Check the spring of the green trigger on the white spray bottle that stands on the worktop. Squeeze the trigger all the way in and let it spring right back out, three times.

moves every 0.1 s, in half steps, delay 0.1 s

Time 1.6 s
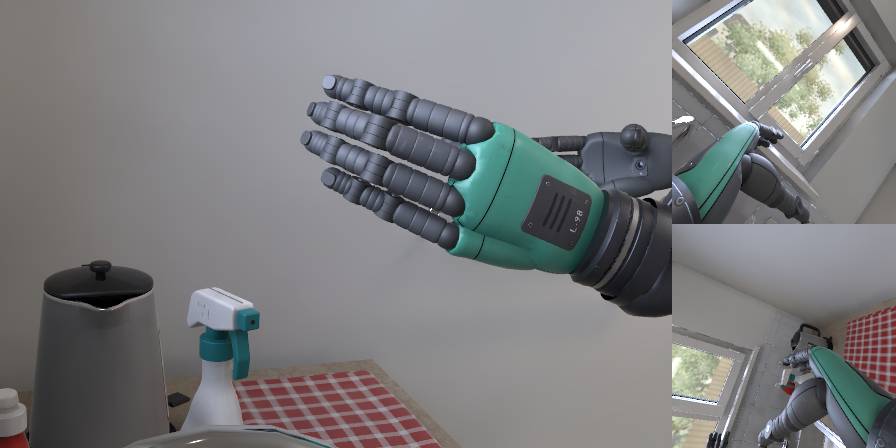C514 R564529471432486428427527563096t515488623i521606624m504606625r487607622l472604602e652588538 L511517385424485564557534575096t515512623i521394624m504394625r487393622l472396602e584613357

hold
L499502504494500500500
L498506511489502500500
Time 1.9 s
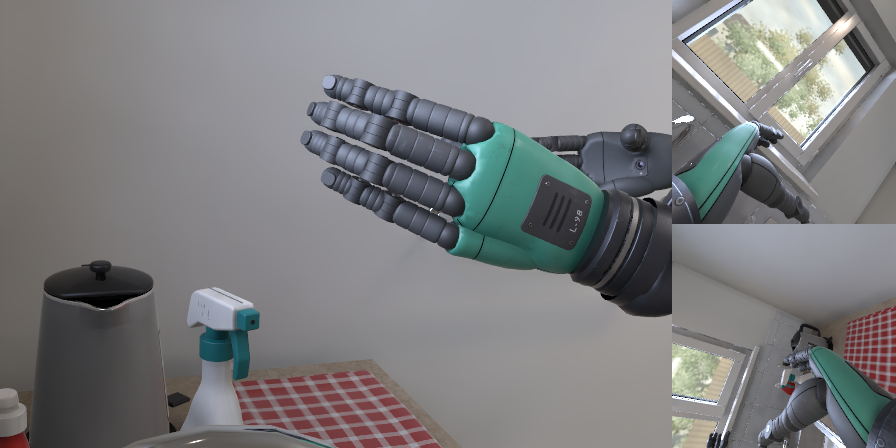C514 R564529471432486428427527563096t515488623i521606624m504606625r487607622l472604602e653588538 L511517386424486564557535575096t515512623i521394624m504394625r487393622l472396602e584613356

L497510521477504501500
L494514530469506501500
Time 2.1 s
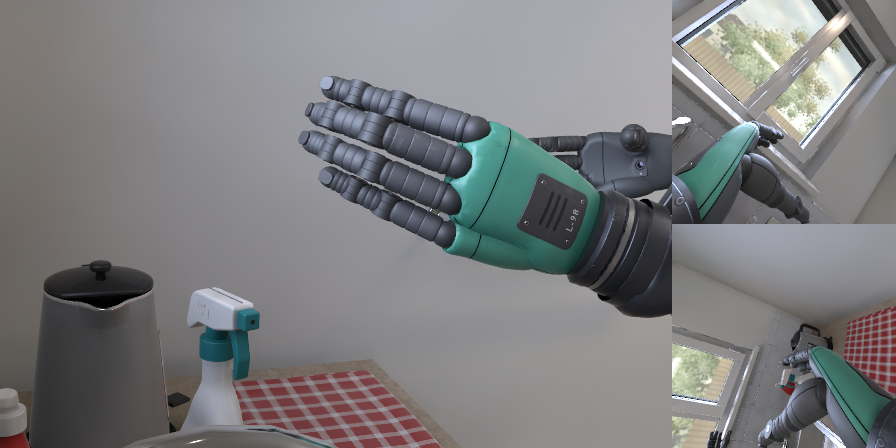C514 R564529471432486428427527563096t515488623i521606624m504606625r487607622l472604602e653588538 L510518388425490566557540571096t515512623i521394624m504394625r487393622l472396602e585612354

L494516536463506501500
L493518537463508501500
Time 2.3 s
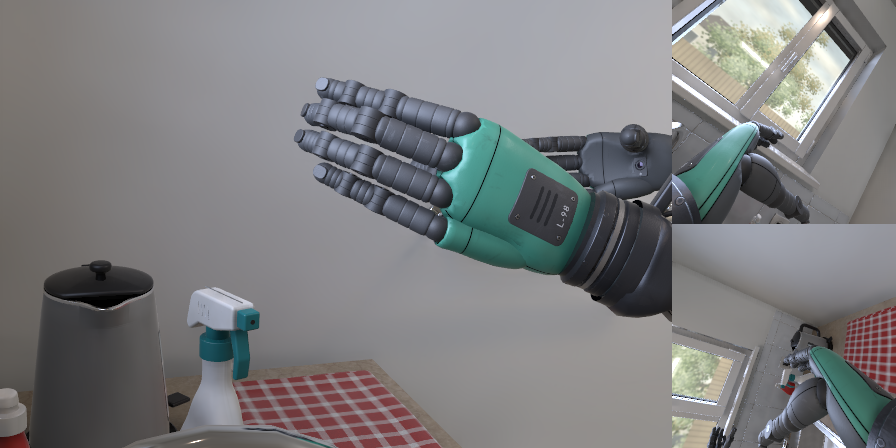C514 R564529471432486428427527563096t515488623i521606624m504606625r487607622l472604602e653588538 L510519390426496567558547566096t515512623i521394624m504394625r487393622l472396602e585612351

L492518539462508500500
L492516539462506500500
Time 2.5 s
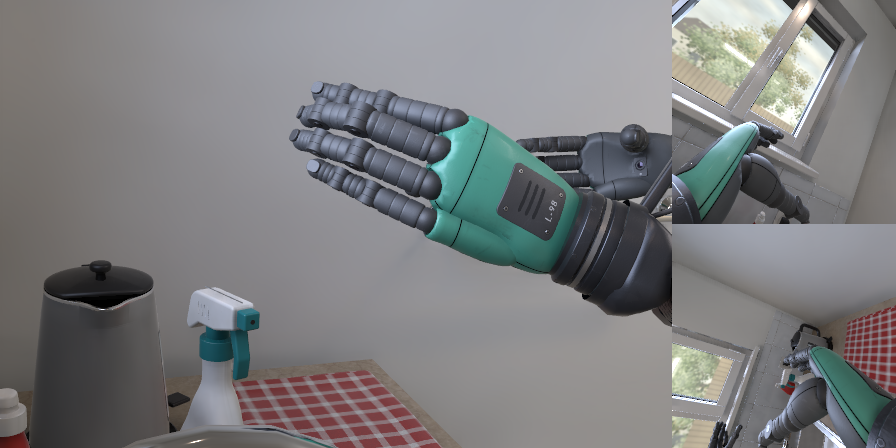C514 R564529471432486428427527563096t515488623i521606624m504606625r487607622l472604602e652588538 L509522395429508570560557555096t515512623i521394624m504394625r487393622l472396602e585608345

L493516540463506501500
L493516537463508501500e494458456
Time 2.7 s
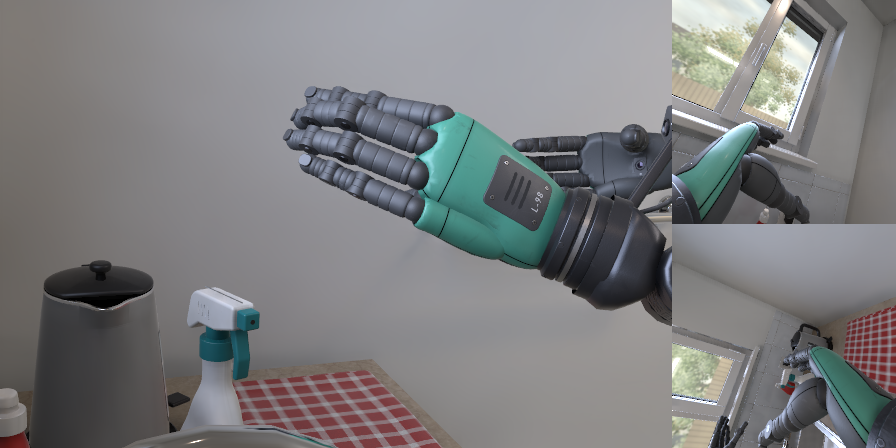C514 R564529471432486428427527563096t515488623i521606624m504606625r487607622l472604602e652588538 L508524399430517569561564546096t515512623i521394624m504394625r487393622l472396602e584605341

L492518539462508500500e493454455
L493518537462506500500e490452461
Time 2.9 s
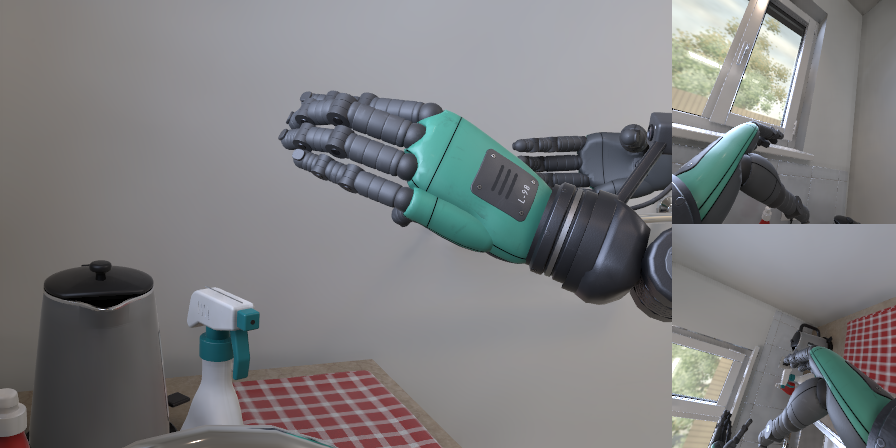C514 R564529471432486428427527563096t515488623i521606624m504606625r487607622l472604602e652588538 L507526402431524569562569538096t515512623i521394624m504394625r487393622l472396602e584603339

L492518539463506501500
L493518540463508501500
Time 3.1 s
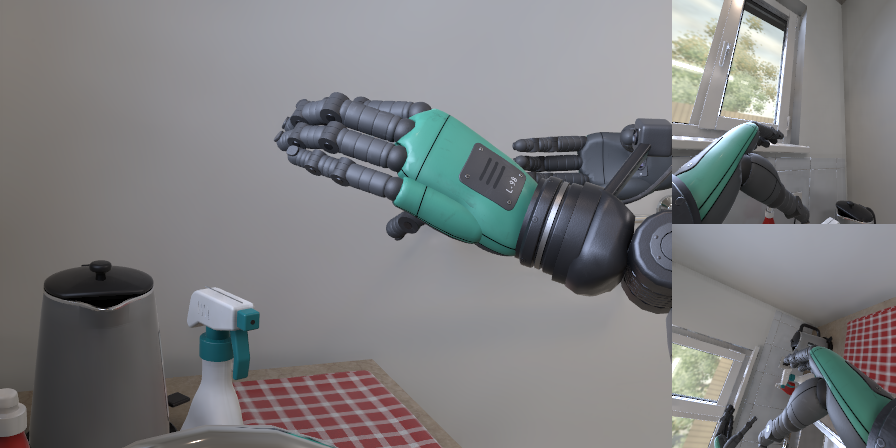C514 R564529471432486428427527563096t515488623i521606624m504606625r487607622l472604602e652588538 L506528406433533566562573527096t515512623i521394624m504394625r487393622l472396602e583598335

L493518540463508501500
L492518539460508501500
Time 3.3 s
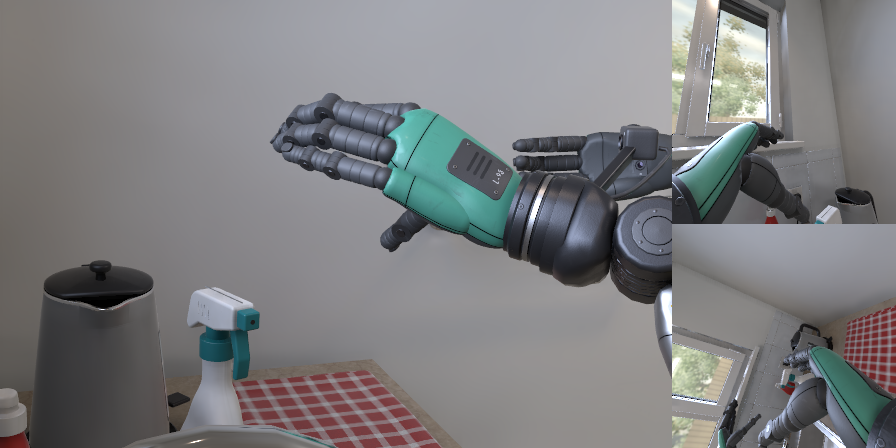C514 R564529471432486428427527563096t515488623i521606624m504606625r487607622l472604602e652588538 L506530410434541564563576516096t515512623i521394624m504394625r487393622l472396602e581593332

L492518539460506501500
L492518539463506501500
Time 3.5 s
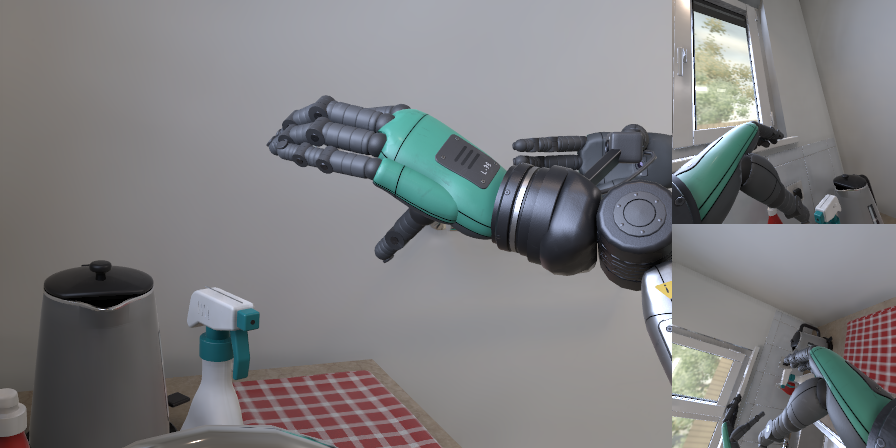C514 R564529471432486428427527563096t515488623i521606624m504606625r487607622l472604602e652588538 L505533414436549559562578503096t515512623i521394624m504394625r487393622l472396602e580588331

L492520539463508501500
L492520539463508501500
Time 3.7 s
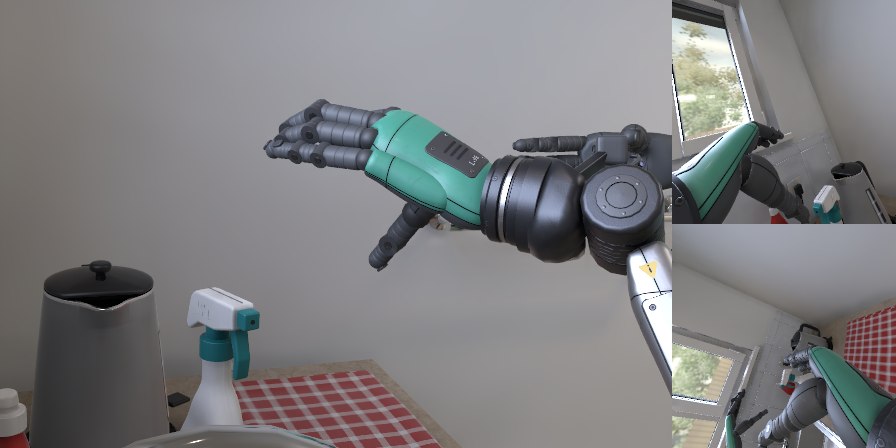C514 R564529471432486428427527563096t515488623i521606624m504606625r487607622l472604602e652588538 L504536419437558552562578488096t515512623i521394624m504394625r487393622l472396602e576583332

L492518539463506501500
L490520540463506501500
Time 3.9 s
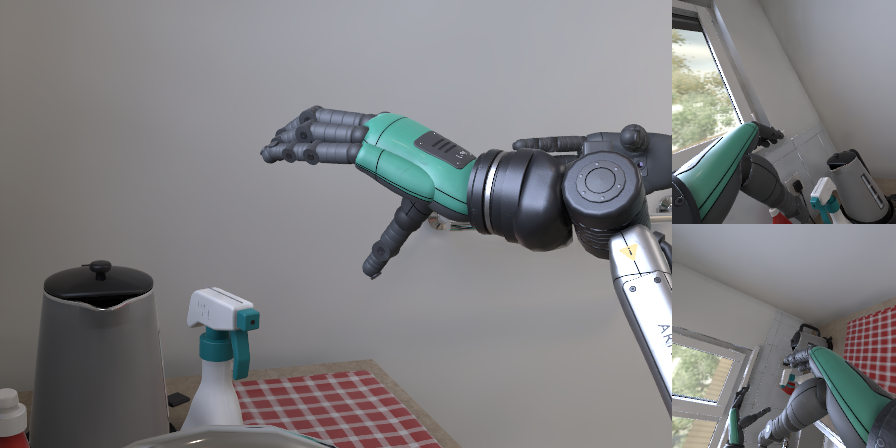C514 R564529471432486428427527563096t515488623i521606624m504606625r487607622l472604602e652588538 L503537422438563547561576479096t515512623i521394624m504394625r487393622l472396602e575581333

L490520540462508500500
L489522539462508500500
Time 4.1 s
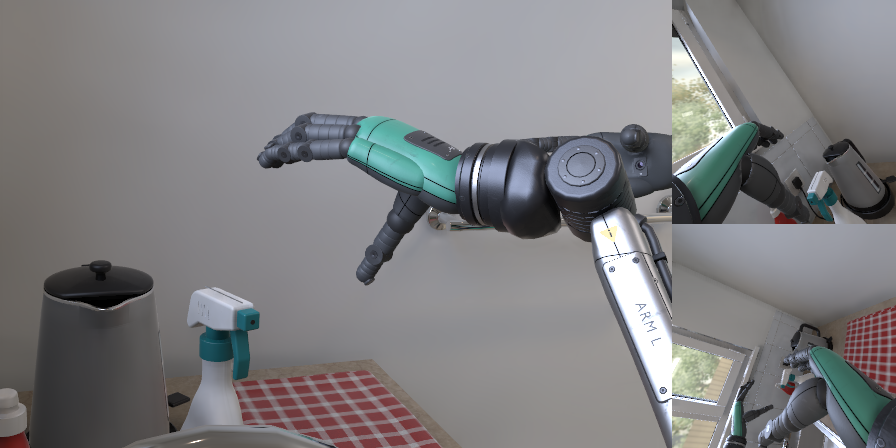C514 R564529471432486428427527563096t515488623i521606624m504606625r487607622l472604602e652588538 L502540426439570537560572465096t515512623i521394624m504394625r487393622l472396602e570578338

L490522537463508501500
L490524537462506503500
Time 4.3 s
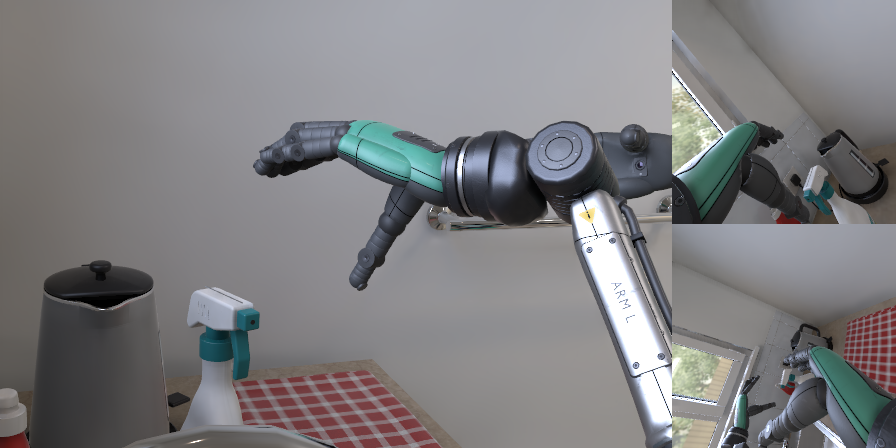C514 R564529471432486428427527563096t515488623i521606624m504606625r487607622l472604602e652588538 L501542429440573531560568457096t515512623i521394624m504394625r487393622l472396602e569577340

L489524536462506503500
L486524536463506501500
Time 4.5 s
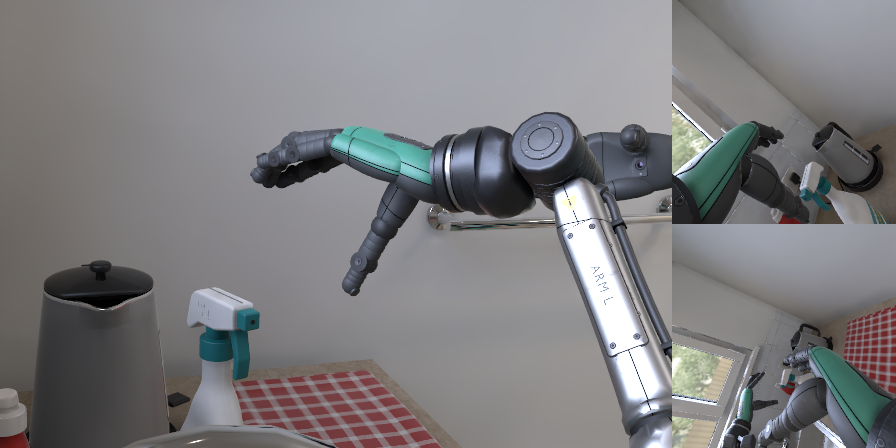C514 R564529471432486428427527563096t515488623i521606624m504606625r487607622l472604602e652588538 L500545433440576522558561446096t515512623i521394624m504394625r487393622l472396602e566576345

L486526533465506500500
L486528530466506501500
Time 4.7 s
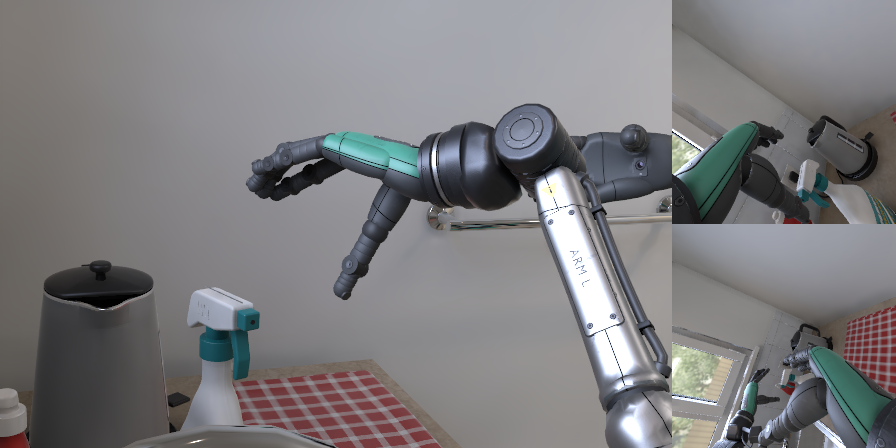C514 R564529471432486428427527563096t515488623i521606624m504606625r487607622l472604602e652588538 L498548436440579514556554437096t515512623i521394624m504394625r487393622l472396602e564574349

L485526525469506501500
L486522517473506502500
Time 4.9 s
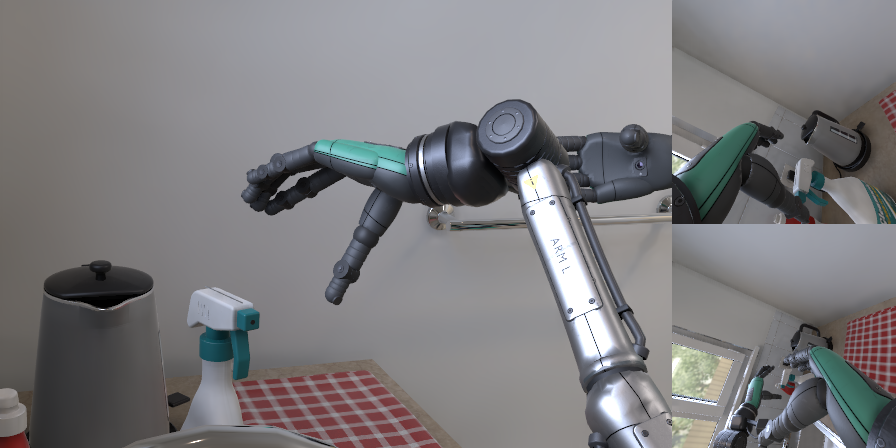C514 R564529471432486428427527563096t515488623i521606624m504606625r487607622l472604602e652588538 L496551439440580505555546430096t515512623i521394624m504394625r487393622l472396602e562572353

L488518510479504502500
L492512506486502501500
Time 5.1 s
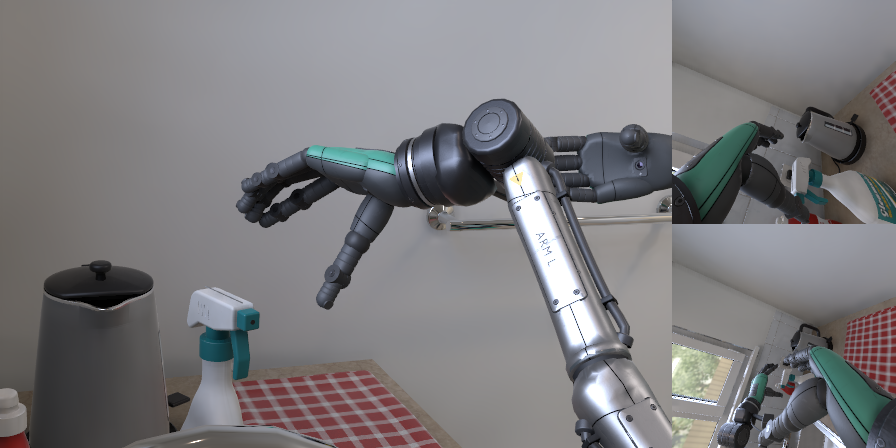C514 R564529471432486428427527563096t515488623i521606624m504606625r487607622l472604602e652588538 L495553440439580499553540425096t515512623i521394624m504394625r487393622l472396602e561571356

L494508503492502500500
hold
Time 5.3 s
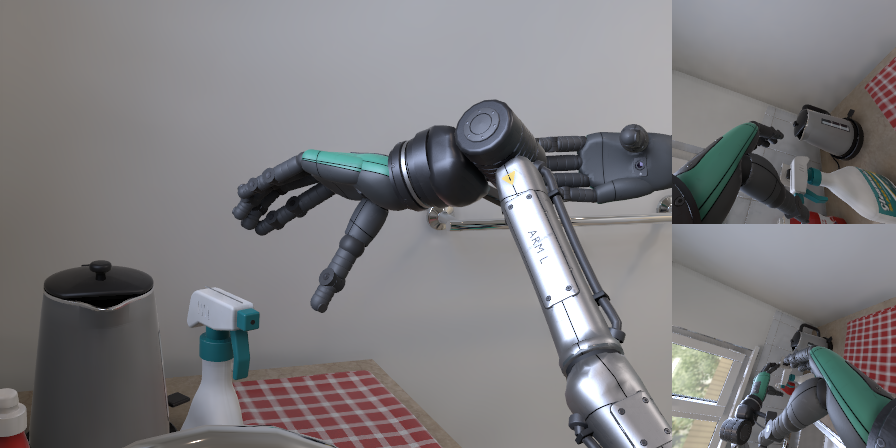C514 R564529471432486428427527563096t515488623i521606624m504606625r487607622l472604602e652588538 L494554441439579496553536423096t515512623i521394624m504394625r487393622l472396602e561570357

hold
L499500499
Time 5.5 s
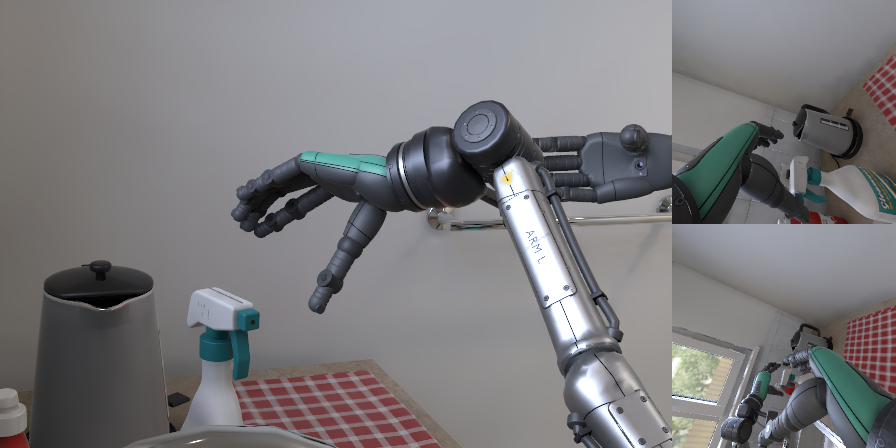C514 R564529471432486428427527563096t515488623i521606624m504606625r487607622l472604602e652588538 L494555441439579495552536422096t515512623i521394624m504394625r487393622l472396602e561570358

L491510497
L480524495
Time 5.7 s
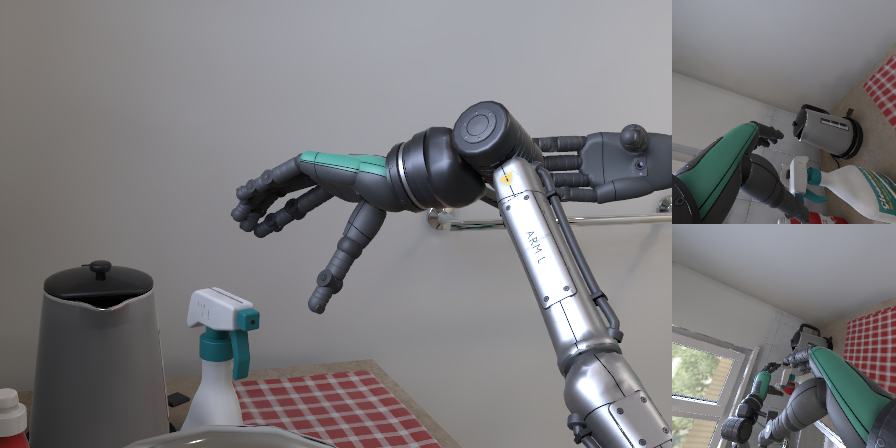C514 R564529471432486428427527563096t515488623i521606624m504606625r487607622l472604602e652588538 L494555441439579496552536422096t515512623i521394624m504394625r487393622l472396602e561570358

L469538495500498500500
L463544496e504510493
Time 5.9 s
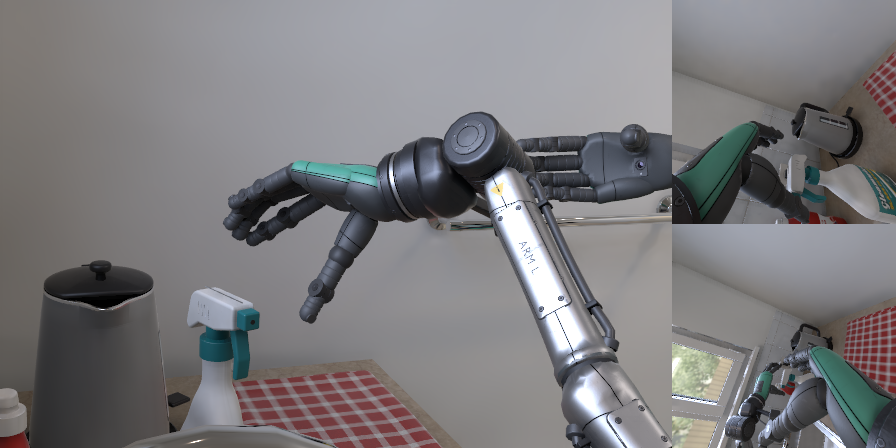C514 R564529471432486428427527563096t515488623i521606624m504606625r487607622l472604602e652588538 L490559440439579495552536423096t515512623i521394624m504394625r487393622l472396602e561572357

L463544496
L467542494
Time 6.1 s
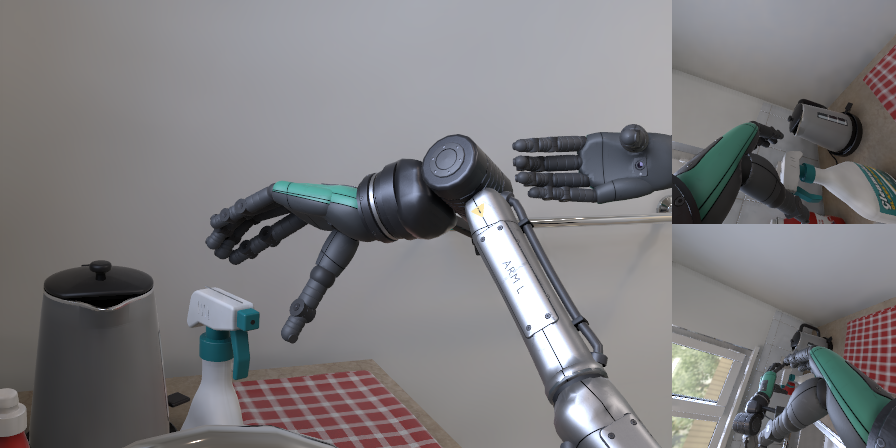C514 R564529471432486428427527563096t515488623i521606624m504606625r487607622l472604602e652588538 L487562440439579495553536423096t515512623i521394624m504394625r487393622l472396602e561573357

L472540495
L474534498
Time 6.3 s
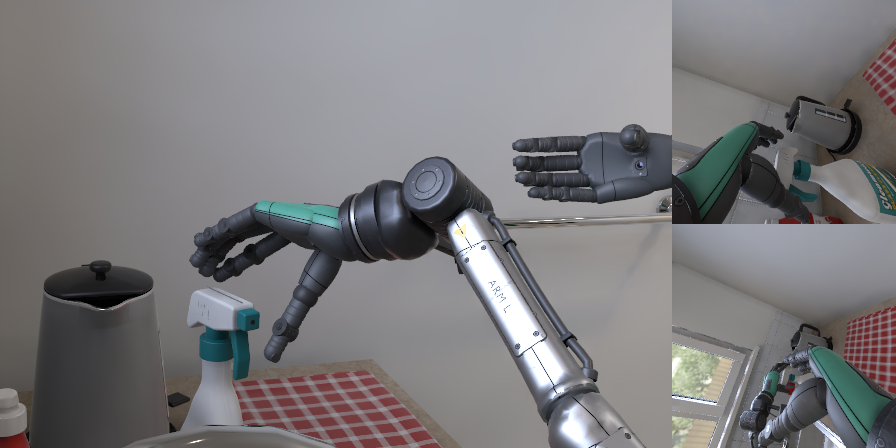C514 R564529471432486428427527563096t515488623i521606624m504606625r487607622l472604602e652588538 L483568439439579495553536423096t515512623i521394624m504394625r487393622l472396602e562574356

L479528499
L482522499
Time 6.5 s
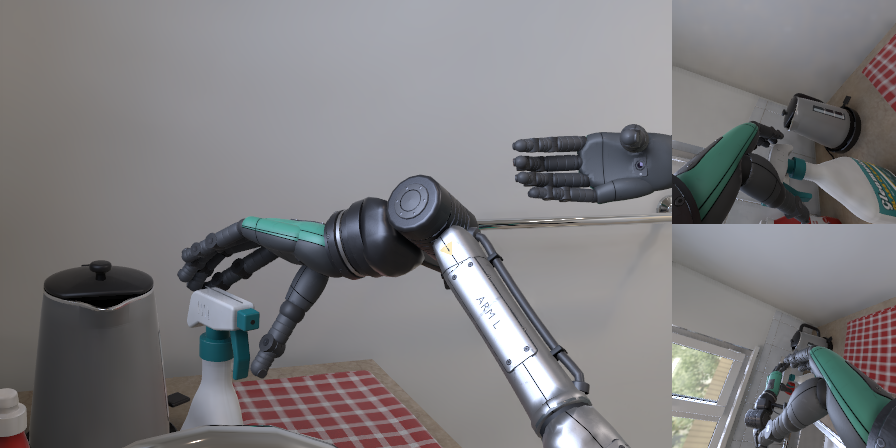C514 R564529471432486428427527563096t515488623i521606624m504606625r487607622l472604602e652588538 L481571439439579495553536423096t515512623i521394624m504394625r487393622l472396602e562576357

L487516499
L490512499
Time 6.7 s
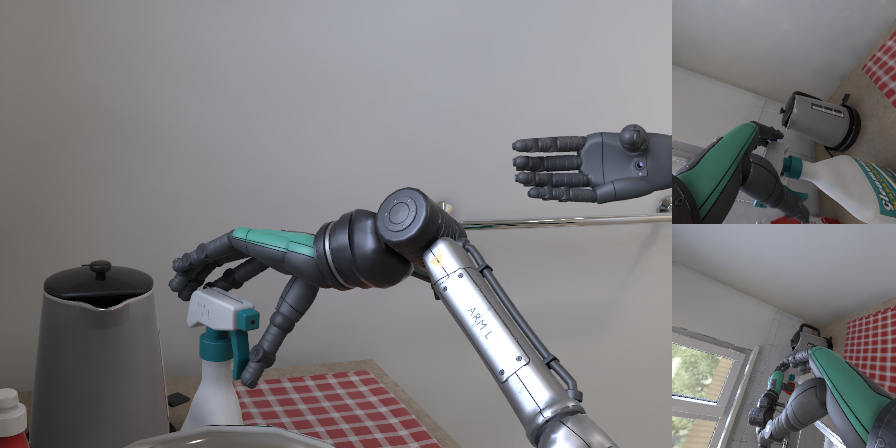C514 R564529471432486428427527563096t515488623i521606624m504606625r487607622l472604602e652588538 L480572439439579495553536423096t515512623i521394624m504394625r487393622l472396602e562576357

L496506499
hold
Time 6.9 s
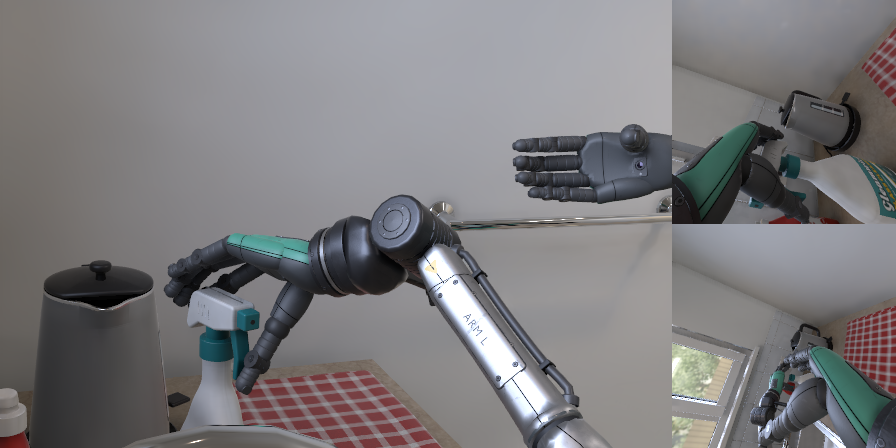C514 R564529471432486428427527563096t515488623i521606624m504606625r487607622l472604602e652588538 L479574439439579495553536423096t515512623i521394624m504394625r487393622l472396602e562576357

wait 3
L500500500t500498501i500502501m500503500r500503500l500502501
L499500501t500492501i500508501m500508500r500508500l500506503
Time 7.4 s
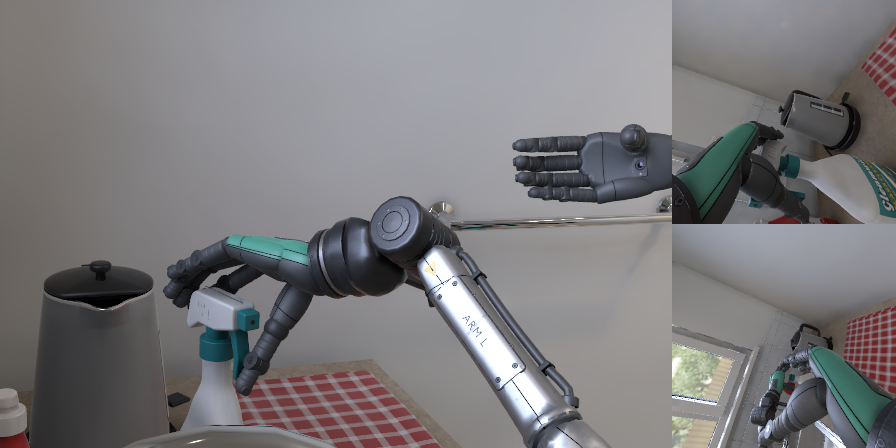C514 R564529471432486428427527563096t515488623i521606624m504606625r487607622l472604602e652588538 L479574439439579495553536423096t515512623i521394624m504394625r487393622l472396602e562577357

Lt500489501i500511501m500512500r500512500l500508504
Lt500498501i500512500m500512500r500512500
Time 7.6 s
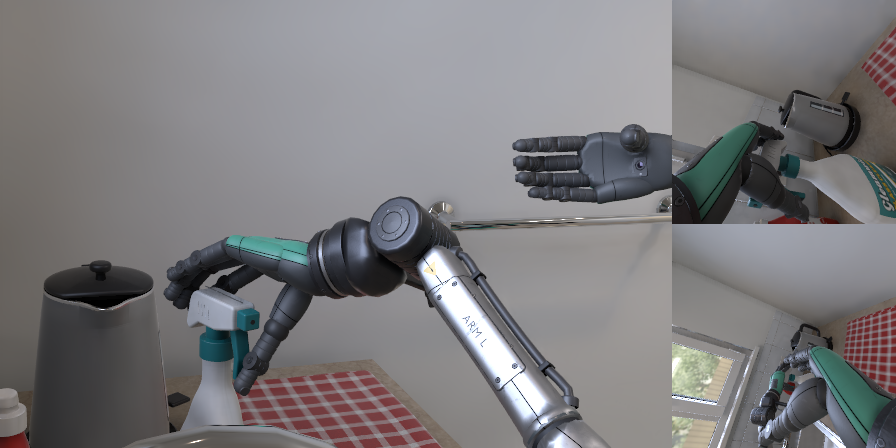C514 R564529471432486428427527563096t515488623i521606624m504606625r487607622l472604602e652588538 L479574439439579495553536423096t515509624i521398625m504398625r488397622l472399604e562577357

L500500500501502501500i500499500m500512500r500512500l500505502
L500500503m500508500r500512500l501508503
